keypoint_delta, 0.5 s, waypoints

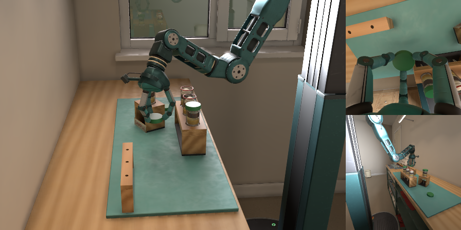R -58 519 1179, -1 100 -1, 59 1 81, 48, tips 0 -31 152, 28 16 152, -29 17 152. Base. Camera 703, 0 40 92, 100 0 0

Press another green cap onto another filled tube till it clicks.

R579468634495501530506500477t500518493i476487489m524485488 B500500500
